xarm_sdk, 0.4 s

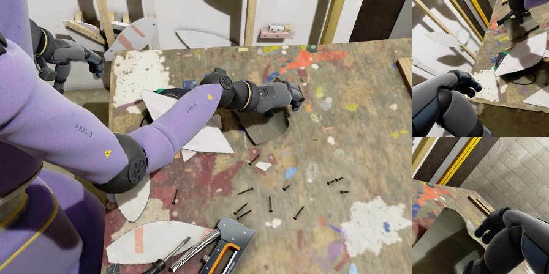R 632 -380 40, 29 -22 -93, 74 -56 37, 41, tips 17 11 106, 26 68 107, 7 68 107. L 342 -62 154, -13 0 -99, -99 0 13, 83, tips 17 11 104, 26 -92 107, 7 -92 107. Camera 57 -660 881, 41 36 -84, 65 -76 -1
right.set_servo_cartesian([632.0, -379.7, 40.1, 158.5, -0.2, 53.2])
right.set_gripper_position(421)
right.move_thumb(16.5, 11.2, 106.1)
right.move_index(26.3, 67.7, 106.5)
right.move_middle(7.2, 67.7, 106.5)
left.set_servo_cartesian([342.2, -62.1, 153.7, 172.5, 0.1, -90.0])
left.set_gripper_position(850)
left.move_thumb(16.7, 10.8, 104.2)
left.move_index(26.3, -91.8, 106.6)
left.move_middle(7.2, -91.8, 106.6)

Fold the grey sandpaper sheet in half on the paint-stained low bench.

right.set_servo_cartesian([625.3, -372.8, 47.1, 160.9, -0.2, 53.2])
right.set_gripper_position(850)
right.move_thumb(16.5, -12.7, 103.1)
right.move_index(26.3, 95.4, 104.5)
right.move_middle(7.2, 92.5, 105.1)
left.set_servo_cartesian([342.0, -62.0, 153.4, 172.5, 0.1, -90.0])
